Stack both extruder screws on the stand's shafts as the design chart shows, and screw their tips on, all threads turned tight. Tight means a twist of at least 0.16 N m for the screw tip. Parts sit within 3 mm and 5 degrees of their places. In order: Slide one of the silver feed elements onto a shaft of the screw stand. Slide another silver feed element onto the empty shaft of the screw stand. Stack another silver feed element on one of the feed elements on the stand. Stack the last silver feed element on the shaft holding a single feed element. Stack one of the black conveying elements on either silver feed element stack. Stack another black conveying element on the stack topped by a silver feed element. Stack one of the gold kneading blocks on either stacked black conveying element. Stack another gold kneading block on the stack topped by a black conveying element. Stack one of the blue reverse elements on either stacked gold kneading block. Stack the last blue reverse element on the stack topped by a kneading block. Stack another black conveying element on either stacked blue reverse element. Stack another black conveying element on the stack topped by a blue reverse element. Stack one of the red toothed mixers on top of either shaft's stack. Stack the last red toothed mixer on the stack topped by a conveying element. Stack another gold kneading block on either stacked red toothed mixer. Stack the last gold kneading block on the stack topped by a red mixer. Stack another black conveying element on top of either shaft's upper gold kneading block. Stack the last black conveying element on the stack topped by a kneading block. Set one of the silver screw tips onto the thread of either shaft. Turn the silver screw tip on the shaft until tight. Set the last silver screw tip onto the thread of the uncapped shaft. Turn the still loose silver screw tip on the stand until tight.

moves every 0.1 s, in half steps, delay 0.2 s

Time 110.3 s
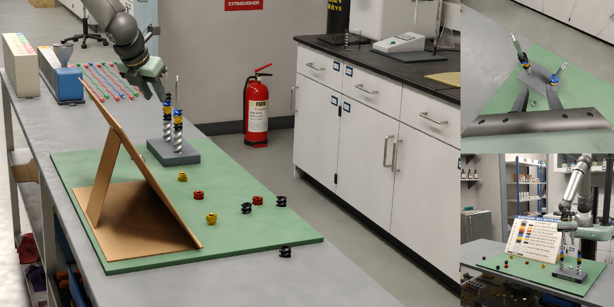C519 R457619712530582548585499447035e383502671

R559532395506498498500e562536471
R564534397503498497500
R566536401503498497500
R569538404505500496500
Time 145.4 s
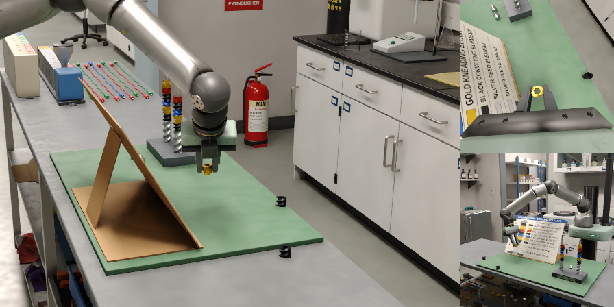C519 R489632635496585553600500508022e421541638

R477442610500482500500
R477448610501482502500e471462561
R476450613501482502500
R475454615500482500500
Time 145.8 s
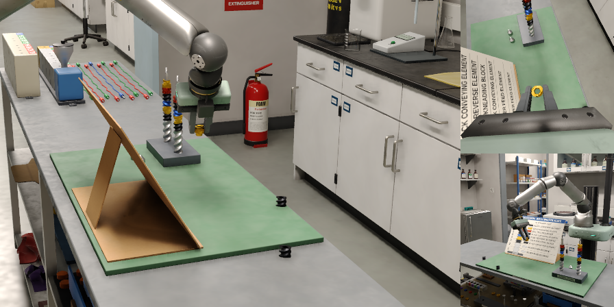C519 R483617662488585552597499523022e413526654

R475454615500482500500
R475456615500484500500
R476458617500484500500
R477460615500484500500
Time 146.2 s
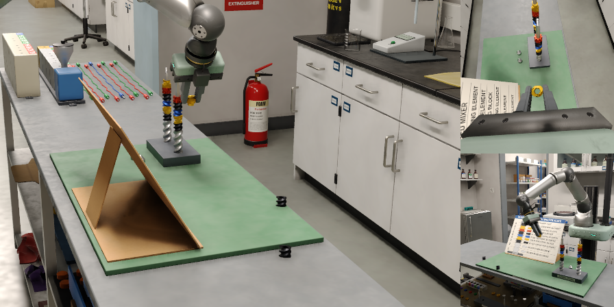C519 R478608684482585550594500534022e408521663

R478462608500484500500
R481470587501488502500
R485476564503492501500e488504529
R494488533502496499500e492504518
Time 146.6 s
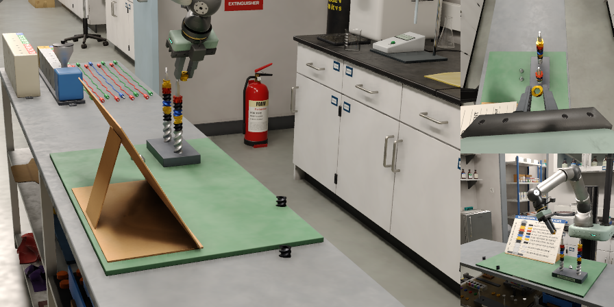C519 R472599710476585547589500546022e402519674

R498496512e498500505
hold
hold
hold
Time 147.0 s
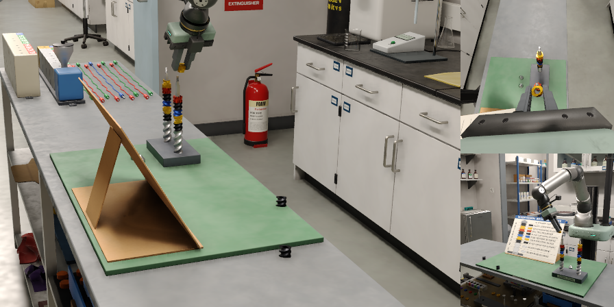C519 R471597715475585547588500547022e401519676

hold
R492504512
R485508523
R487510520
R494514511
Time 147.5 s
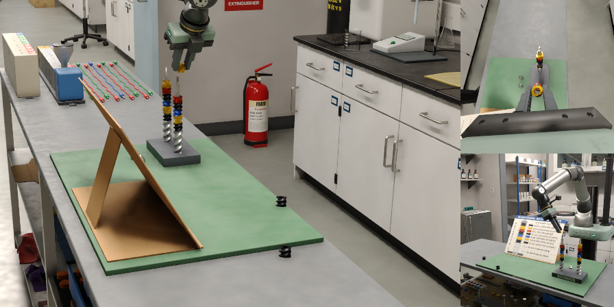C519 R470598716475585547588500547022e400519677

R498520505
R499526503
R500530500
R502534499
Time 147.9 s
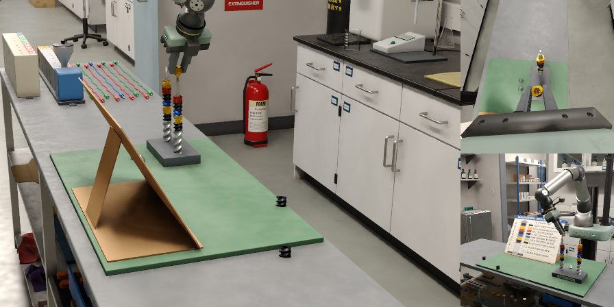C519 R469602719475585547588500547022e400520678

R500536500
R500536500
R500532500
R500526500
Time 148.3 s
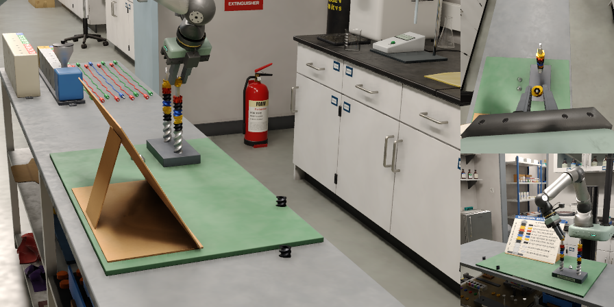C519 R469608719475585547588500547022e402522679

R500516500
R500508500500500500513
hold
hold
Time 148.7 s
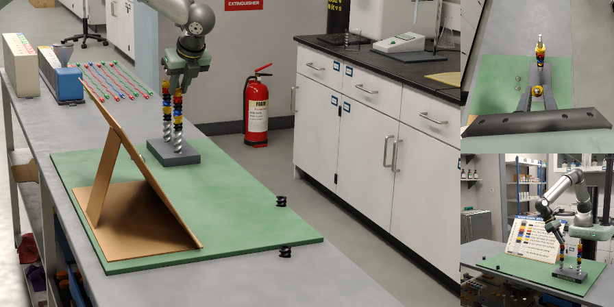C519 R469614719475585547588500547022e403524679

hold
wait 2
R512506480500508500500
R527514459500516500500
R543526435500528500500
